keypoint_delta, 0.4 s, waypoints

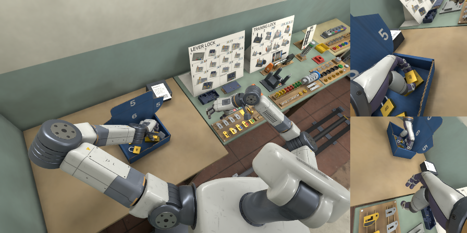R 313 823 528, -1 100 2, -99 -1 11, 46, tips 15 16 124, 24 77 125, 6 78 125, -10 40 67, -21 39 59. L -1 896 443, 22 97 -4, -17 0 -99, 35, tips 14 -22 124, 23 -71 125, 6 -71 125, -10 -43 56, -22 -42 51. Base. Camera 934, 10 84 53, 99 -12 0

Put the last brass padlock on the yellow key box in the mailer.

R500500500505500499496500500t500499500i500500500m500500500r500500500l500500500 L500499500498501486502501514t500508500i500491500m500491500r500502504l500501504 B500500500
